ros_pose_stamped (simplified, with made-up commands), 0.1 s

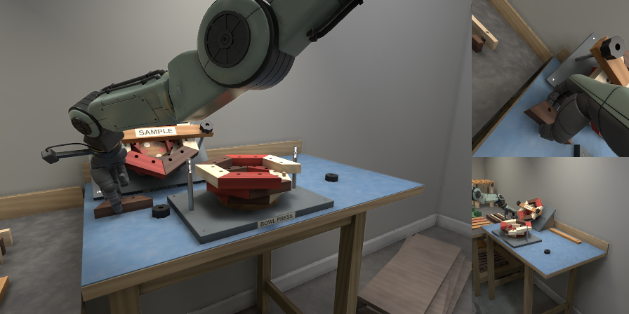R 417 662 24, 12 -15 -98, 77 64 0, 43, tips 19 24 148, 31 86 150, 9 86 150, -13 49 79. Base. Camera -153 251 281, 96 17 -22, 17 -99 -1
pose: {position: {x: 0.4168, y: 0.6623, z: 0.0240}, orientation: {x: 0.425, y: 0.900, z: -0.041, w: 0.088}}
gripper: {position: 0.0427}
thumb: {thumb_x: 0.0192, thumb_y: 0.0240, thumb_z: 0.1484}
index: {index_x: 0.0306, index_y: 0.0858, index_z: 0.1500}
middle: {middle_x: 0.0086, middle_y: 0.0858, middle_z: 0.1499}
ring: {ring_x: -0.0133, ring_y: 0.0485, ring_z: 0.0794}
base: {forward: 0.0000, left: 0.0000, turn_left: 0.000}

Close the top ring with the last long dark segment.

pose: {position: {x: 0.4167, y: 0.6623, z: 0.0240}, orientation: {x: 0.425, y: 0.900, z: -0.042, w: 0.088}}
gripper: {position: 0.0315}
thumb: {thumb_x: 0.0202, thumb_y: 0.0380, thumb_z: 0.1465}
index: {index_x: 0.0296, index_y: 0.0794, index_z: 0.1490}
middle: {middle_x: 0.0077, middle_y: 0.0794, middle_z: 0.1479}
ring: {ring_x: -0.0133, ring_y: 0.0485, ring_z: 0.0784}
base: {forward: 0.0002, left: 0.0000, turn_left: 0.000}
